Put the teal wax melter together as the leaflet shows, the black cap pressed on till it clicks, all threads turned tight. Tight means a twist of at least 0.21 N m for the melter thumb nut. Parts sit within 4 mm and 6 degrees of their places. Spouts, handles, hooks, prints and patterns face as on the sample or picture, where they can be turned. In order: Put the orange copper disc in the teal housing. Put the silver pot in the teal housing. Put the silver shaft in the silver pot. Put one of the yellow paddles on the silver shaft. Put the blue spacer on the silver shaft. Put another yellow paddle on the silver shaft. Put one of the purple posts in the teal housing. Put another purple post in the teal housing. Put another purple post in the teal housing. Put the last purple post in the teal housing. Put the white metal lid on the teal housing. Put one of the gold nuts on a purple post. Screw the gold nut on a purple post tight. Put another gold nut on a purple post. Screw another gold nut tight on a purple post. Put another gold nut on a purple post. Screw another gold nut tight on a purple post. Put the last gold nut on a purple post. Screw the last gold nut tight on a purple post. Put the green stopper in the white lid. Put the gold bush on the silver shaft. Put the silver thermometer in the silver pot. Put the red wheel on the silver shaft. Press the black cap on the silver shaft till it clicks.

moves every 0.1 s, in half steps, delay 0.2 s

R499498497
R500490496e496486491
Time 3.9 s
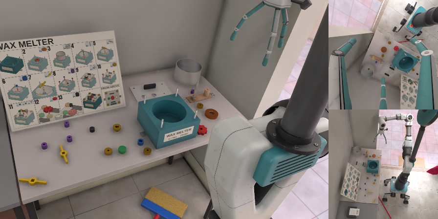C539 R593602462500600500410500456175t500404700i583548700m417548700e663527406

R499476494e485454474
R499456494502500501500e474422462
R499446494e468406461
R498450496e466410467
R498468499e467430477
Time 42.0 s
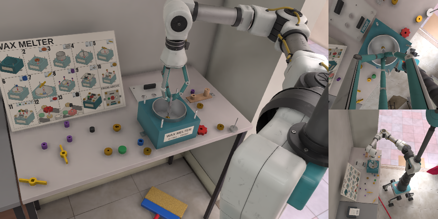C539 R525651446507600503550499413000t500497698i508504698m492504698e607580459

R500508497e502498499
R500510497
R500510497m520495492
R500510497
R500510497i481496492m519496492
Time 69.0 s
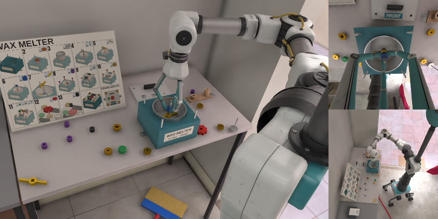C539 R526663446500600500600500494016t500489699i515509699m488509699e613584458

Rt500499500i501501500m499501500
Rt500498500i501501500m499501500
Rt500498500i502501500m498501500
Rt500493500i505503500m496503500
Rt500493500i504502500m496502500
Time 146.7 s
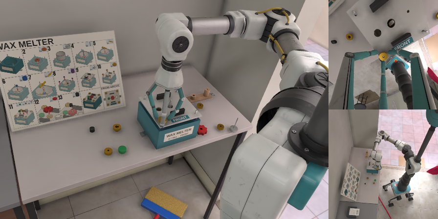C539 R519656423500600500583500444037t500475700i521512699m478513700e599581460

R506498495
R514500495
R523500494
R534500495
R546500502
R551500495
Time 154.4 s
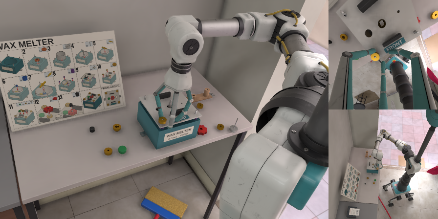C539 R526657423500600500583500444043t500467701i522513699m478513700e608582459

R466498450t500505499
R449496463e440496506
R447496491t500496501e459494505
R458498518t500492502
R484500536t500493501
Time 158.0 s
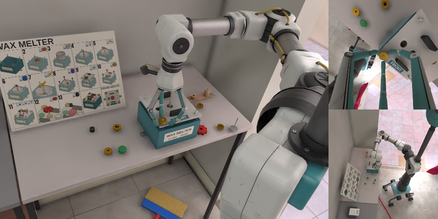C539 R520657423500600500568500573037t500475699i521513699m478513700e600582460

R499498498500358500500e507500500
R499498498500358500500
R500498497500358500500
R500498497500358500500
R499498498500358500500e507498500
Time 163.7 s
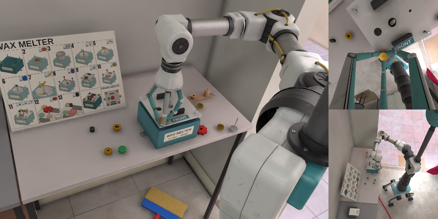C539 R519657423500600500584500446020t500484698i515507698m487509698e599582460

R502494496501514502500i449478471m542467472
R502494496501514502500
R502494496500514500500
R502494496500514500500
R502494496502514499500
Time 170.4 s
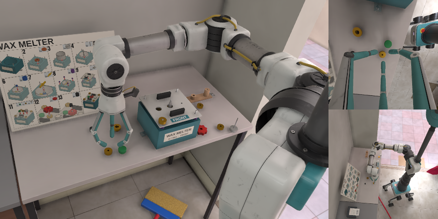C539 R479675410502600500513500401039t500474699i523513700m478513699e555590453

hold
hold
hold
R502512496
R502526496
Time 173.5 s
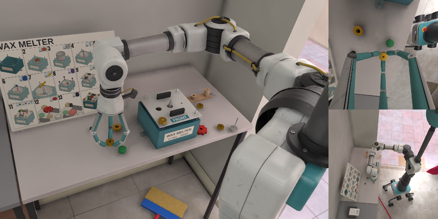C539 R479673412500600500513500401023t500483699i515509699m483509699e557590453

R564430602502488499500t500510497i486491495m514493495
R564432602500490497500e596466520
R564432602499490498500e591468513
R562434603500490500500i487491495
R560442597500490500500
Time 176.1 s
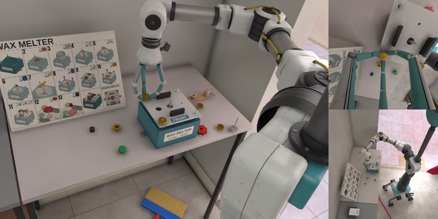C539 R503656453500600500528500404023t500482700i516508699m484509699e592581460

Rt500506498i493495497m507496498
Rt500502499i498498499m502499499
R500500497t500499500i501500500m499500500
Rt500499500i501500500m499500500
Rt500498500i502501500m499501500
Rt500498500i502501500m498501500
Rt500494500i504503500m495503500
Rm497502500
Ri503502500
Rm500501500
R499496496
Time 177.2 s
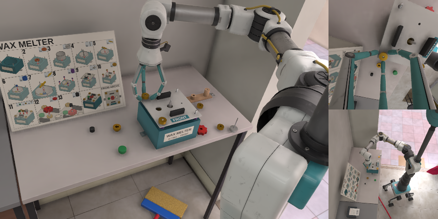C539 R503657454500600500528500404036t500475699i521512699m478512699e592582460

R503496493
R506498488
R512500482
R518500477
R527500473
R537498469
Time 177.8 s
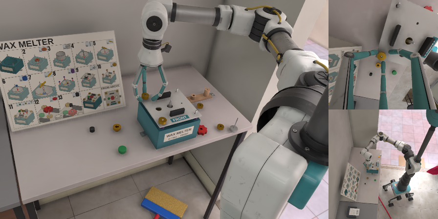C539 R505657452500600500528500404038t500474699i522513699m478513699e592582460

R531498461t500504499
R515498452t500507499
R487498455t500508499
R463498465e461496501
R445498485
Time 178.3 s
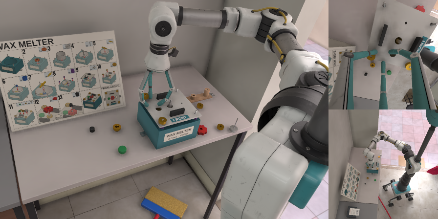C539 R510657446500600501527500404038t500474700i522513699m478513699e597582460

R441498508500498500500
R460498526t500495501
R484498539t500492501
R514498537t500493501
R538498529t500493501
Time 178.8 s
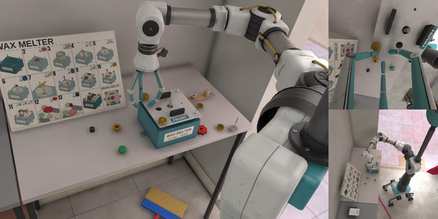C539 R501657445501600500528500404034t500480698i522513699m478513699e588581460

R555500512t500495501
R560500491
R544498468t500506499
R517498456t500508499
R486498456t500507499
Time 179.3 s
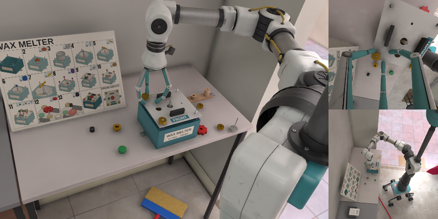C539 R509657449500600500528500404043t500467700i522513699m478513699e596582460

R461498466t500505500
R445498485
R440496506
R460498526t500495501
R484498539t500493501
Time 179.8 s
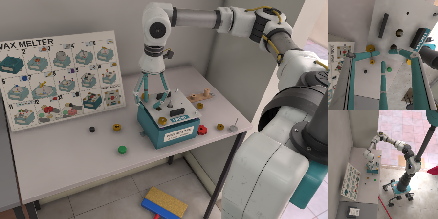C539 R505657443501600500528500404034t500481699i522513699m478513699e592582460

R515498538t500495500
R538498529t500495500e546496502
R555500512e557494501
R563500492t500501500
R544498468t500506499
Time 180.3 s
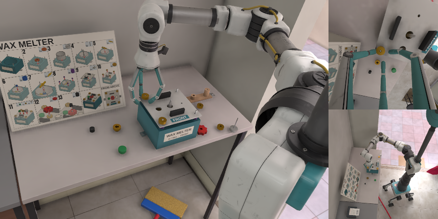C539 R503657449500600500528500404042t500469700i522513699m478513699e590582460

R517498456t500509499
R484498455t500507499
R461498466t500505500
R446496483
R443496507t500498501
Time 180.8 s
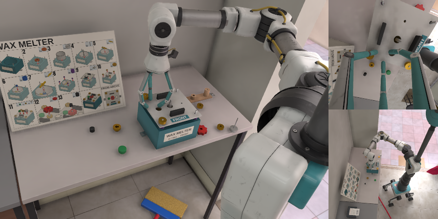C539 R510657444501600500527500404036t500477699i522513699m478513699e596581460

R460498526t500495501
R484498539t500493501
R515498538t500494501
R540498528t500495501
R556498509
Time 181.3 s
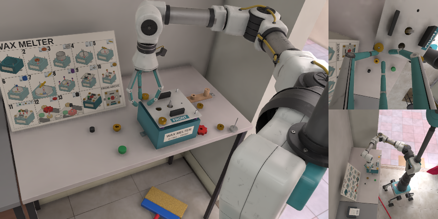C539 R501657447501600500528500404036t500477699i522513699m478513699e588582460

R561500488
R543500467t500506498
R517498456t500508498
R486498456t500507498
R463496465
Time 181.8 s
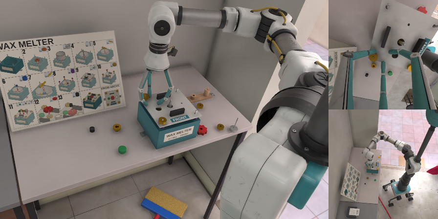C539 R510657448500600500528500404040t500471700i522513699m478513699e597582460

R446498483e451496501
R439496505t500498501
R458498528t500495502
R482498540t500493502
R508498549t500495501
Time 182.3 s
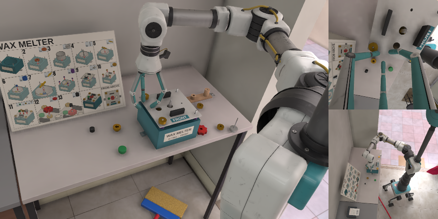C539 R502657443501600500528500404035t500480698i522513699m478513699e589582460

R521498549t500496501
R523498538
R514498519
Rt500501500
hold
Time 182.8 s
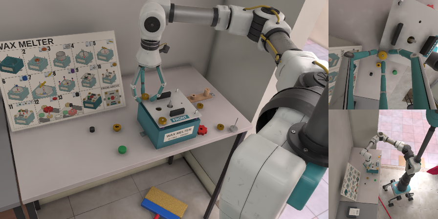C539 R503657453500600500528500404039t500473700i522513699m478513699e591582460

hold
hold
R509496486
R520496476
R534496468
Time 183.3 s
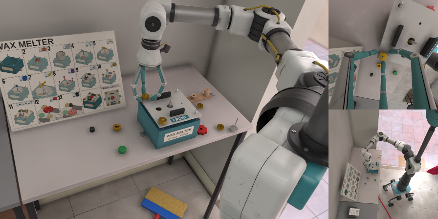C539 R503657453500600500528500404038t500474700i522513699m478513699e592582461

R541496465t500501499
R531498458
R515498452t500507498
R484498455t500508499
R461496464
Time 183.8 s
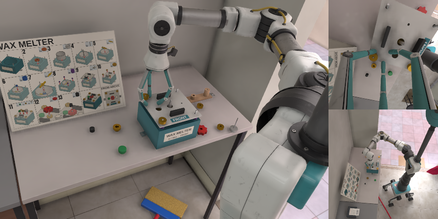C539 R510657447500600501528501404041t500470700i522513699m478513699e597582460

R443496482t500504499
R442498505t500499500
R461498528t500497501
R486498539t500495501
R515498538e526496501
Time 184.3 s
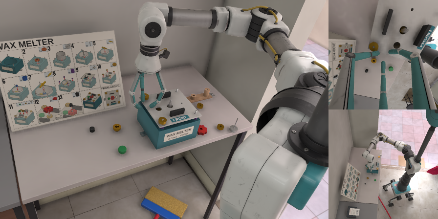C539 R502657443501600500528500404035t500479698i522513699m478513699e589582460

R540498528t500496501
R557500511t500495501
R563500489
R544500466t500506499
R518498453t500508499
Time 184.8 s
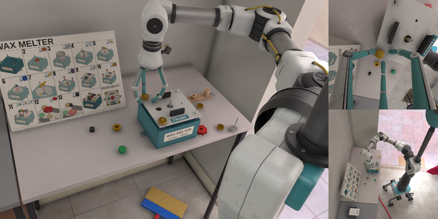C539 R504657450500600500528500404042t500468701i522513699m478513699e593582461

R484498455t500506499
R461498464
R444498484t500502500
R440496506t500498501
R461498528t500496501
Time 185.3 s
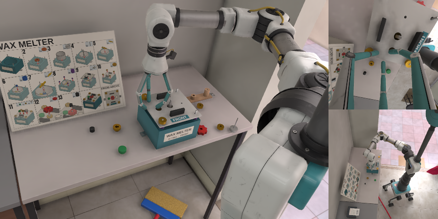C539 R507658443500600500527500404035t500479698i522513699m478513699e594582461

R483498542t500494501
R508498549t500496500
R521498549
R521498536
R514498519
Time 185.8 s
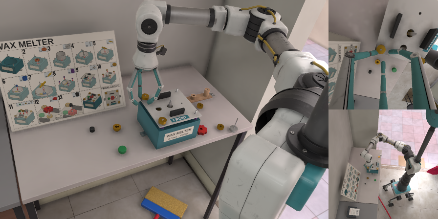C539 R501657449500600500528500404037t500475699i522513699m478513699e588582460

hold
hold
Rt500501500
hold
R499496496500492500500t500502499i497498499m503498499
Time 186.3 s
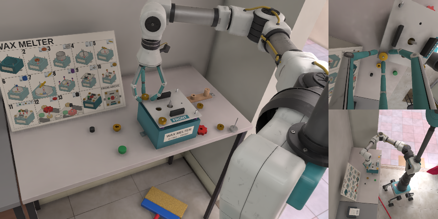C539 R503658453500600500528500404038t500474699i522513699m478513699e592582461

R499496496500480500500t500501500i499500500m501500500
R499494496500450500500e507494500
R502496496500414500500t500499501m499501501
R502496496500384500500i501500500m499500500
R502498496500366500500
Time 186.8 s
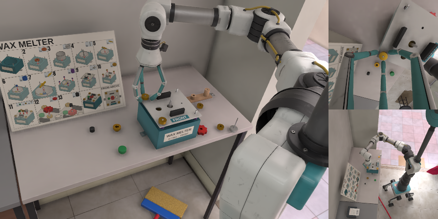C539 R503657453500600500543500410036t500476699i521512699m479512699e591582461

R500498497500360500500
R500498497500358500500e503500500
R500496497500358500500
R500496497500358500500
R502496499500358500500
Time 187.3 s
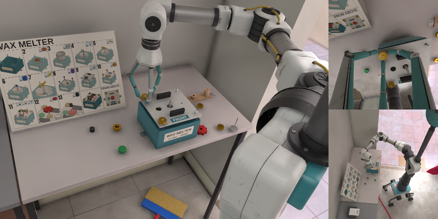C539 R503657453500600500599500483037t500475700i521512699m479512699e592582460

R502498499500358500500
R502498499500358500500e507500500
R499498498498358501500
R499498498498358501500
R499498498500358500500
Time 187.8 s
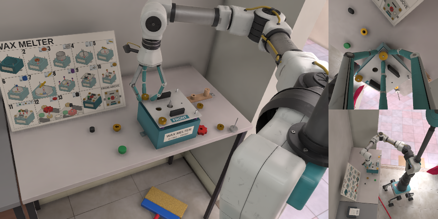C539 R504657453500600500567500575037t500475700i521512699m479512699e592582461

R499498498500358500500e500500500
R500498497500358500500
R500496497500358500500
R500496497500358500500
R499498498500382500500t500505500i496498500m504498500
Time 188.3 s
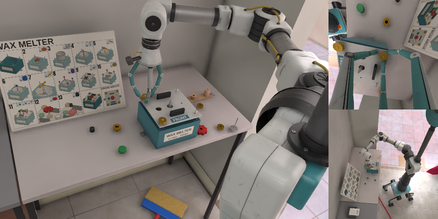C539 R503657453500600500472500596037t500475700i521512699m479512699e592582460

R499498498500424500500
Rt500506500m504498500
R500498497500490500500t500505500i496498500m504498500
Rt500501499m504498500
Rt500500499i496498500m504498500
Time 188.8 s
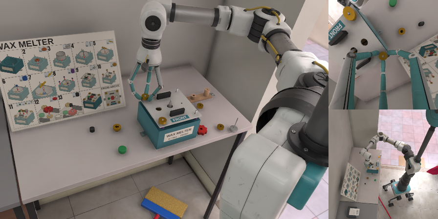C539 R503657453500600500420500561027t500480700i518510699m483510699e592583460

Rt500506498i496497498m504497498
Rt500514496i488493495m512493495
Rt500520494i480489492m520489492
Ri479487491m522488491
R500496497500502500500
R499496498500514500500t500518494m521487491
R500496497500530500500e500494500
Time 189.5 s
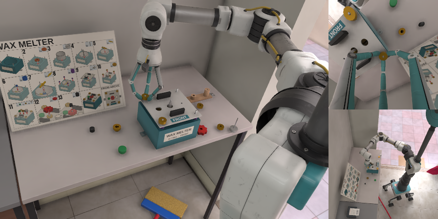C539 R503657453500600499421500561022t500483699i515509699m485509699e592583460

R500496497500564500500
R499496496501596502500
R499496496501620502500
R499496496500628500500
R499496496500632500500i478489491m520486491
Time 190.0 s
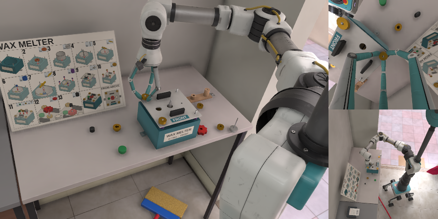C539 R503657453500600499443501582022t500483699i516508699m486509699e592582461

R499496496500632500500e504498499
R500496497500634500500
R500496497500634500500
R500496497500634500500
R500496497502632499500
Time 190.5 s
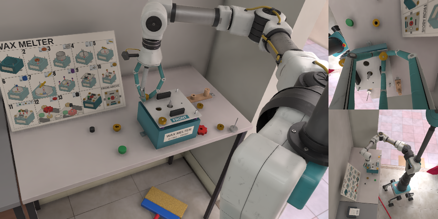C539 R503657453499600500531500595021t500483699i515509699m486509699e592582460

R499496496502632499500m520485491e503496500
R499496496502632499500
R499496496500634500500
R499496496500630500500
R500496497500618500500
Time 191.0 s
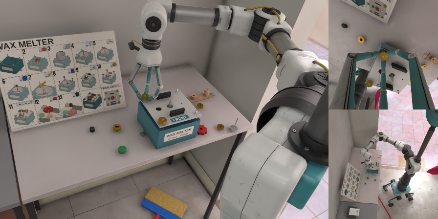C539 R503657453500600500595500530021t500483699i515509699m486509699e592582460

R499496496500600500500
R499496496500582500500
R499496496500570500500e500496500
R500496497500562500500i477490491m518484491
R500496497500558500500
